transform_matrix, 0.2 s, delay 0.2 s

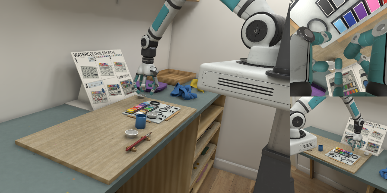R 615 -88 86, -1 0 -100, 98 22 0, 54, tips 0 -35 147, 26 -8 108, 20 28 147, -21 28 146, -26 -8 109. Base. Camera -186 875 406, 62 -74 -27, -75 -65 9
matrix: -0.218 0.976 -0.005 0.615 0.976 0.218 0.001 -0.088 0.002 -0.005 -1.000 0.086; gripper: 0.054; thumb: 0.000 -0.035 0.147; index: 0.026 -0.008 0.108; middle: 0.020 0.028 0.147; ring: -0.021 0.028 0.146; little: -0.026 -0.008 0.109
base: 0.000 0.000 0.000

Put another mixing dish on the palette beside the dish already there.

matrix: -0.218 0.976 0.000 0.690 0.976 0.218 -0.003 -0.151 -0.003 -0.001 -1.000 0.074; index: 0.025 -0.008 0.108; middle: 0.021 0.029 0.147; ring: -0.021 0.029 0.147; little: -0.026 -0.008 0.108
